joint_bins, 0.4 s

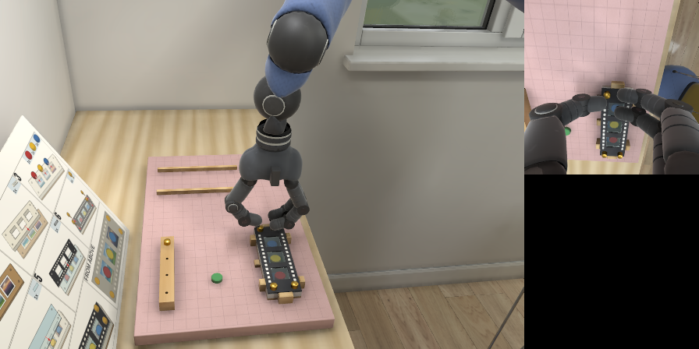R joints 116 23 -125 110 -60 14 -19, 713 -72 923, 1 0 -100, -97 -24 -1, 13, tips 0 -19 159, 15 17 161, -15 15 160. Torso joints 661. Camera 690 643 1502, 4 -84 -55, -99 -9 6

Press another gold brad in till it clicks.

127 128 125 130 131 125 129 22 128 128 128 128 128 128 128 129 128 128
